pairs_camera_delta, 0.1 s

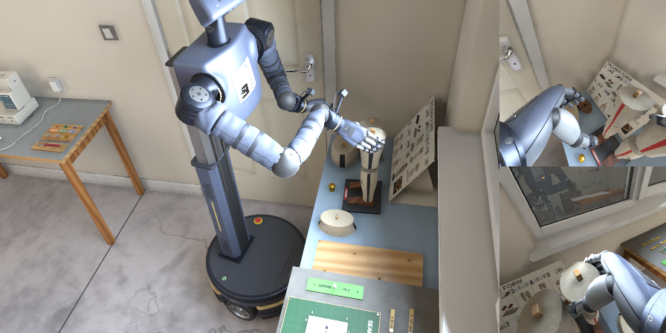R 450 -110 1643, 71 19 68, 51 53 -68, 84, tips 14 0 125, 21 100 125, 4 98 126, -12 96 122, -27 95 107. L 326 -187 1776, 68 69 25, -45 66 -61, 77, tips 15 -1 125, 21 -92 126, 4 -93 126, -13 -93 122, -28 -94 108. Base. Camera 1477, -15 -72 -68

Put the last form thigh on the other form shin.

R: position x=-1 y=-1 z=+1 rotation rx=+0.3 ry=+0.0 rz=-0.1 grip=-15 thumb thumb_x=+3 thumb_y=+27 thumb_z=+1 index index_x=-1 index_y=-21 index_z=+3 middle middle_x=+0 middle_y=-9 middle_z=+0 ring ring_x=+0 ring_y=+0 ring_z=+0 little little_x=+0 little_y=+2 little_z=+0 | L: position x=+0 y=+0 z=+0 rotation rx=+0.0 ry=+0.0 rz=+0.1 grip=+1 thumb thumb_x=+0 thumb_y=+0 thumb_z=+0 index index_x=+0 index_y=-1 index_z=+0 middle middle_x=+0 middle_y=+0 middle_z=+0 ring ring_x=+0 ring_y=+0 ring_z=+0 little little_x=+0 little_y=+0 little_z=+0
